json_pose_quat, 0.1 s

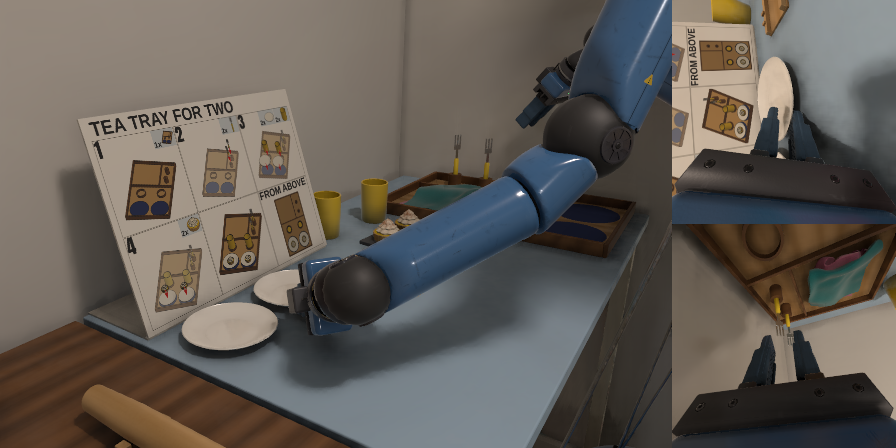R 468 -243 201, 64 -4 -77, 7 100 0, 26. L 460 470 24, 78 -42 -47, -41 22 -88, 18. Base. Camera -87 1016 411, 63 -70 -33, -74 -67 0
{"right": {"position": [0.468, -0.243, 0.201], "rotation": [0.341, 0.032, 0.939, -0.012], "gripper": 0.026}, "left": {"position": [0.460, 0.470, 0.024], "rotation": [0.264, -0.438, 0.736, -0.443], "gripper": 0.018}, "base": [0.000, 0.000, 0.000]}

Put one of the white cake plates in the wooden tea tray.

{"right": {"position": [0.468, -0.243, 0.202]}, "left": {"position": [0.459, 0.470, 0.024], "rotation": [0.264, -0.439, 0.736, -0.443], "gripper": 0.000}}
